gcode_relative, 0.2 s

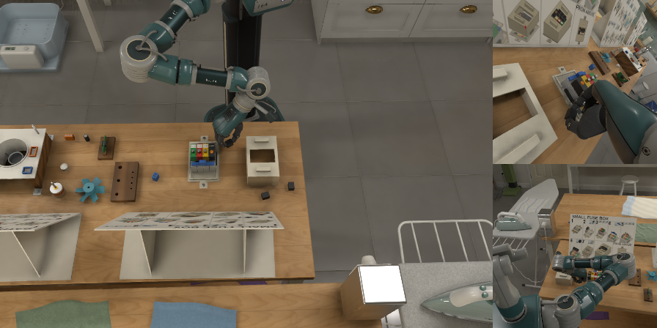R 431 -265 51, 0 0 -100, 18 -98 0, 8, tips 15 30 124, 15 63 125, 7 44 72, -9 40 63, -21 39 57. Base. Camera 1096 -512 1172, -44 21 -87, 38 92 2

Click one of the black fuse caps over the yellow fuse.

G91 G1 X2.9 Y-10.1 Z30.3 A-0.3 B0.4 C7.7 S0.0
M100 (middle) 0.1 0.2 -2.4
M100 (ring) 0.1 0.1 -2.4
M100 (little) 0.8 1.1 -1.3
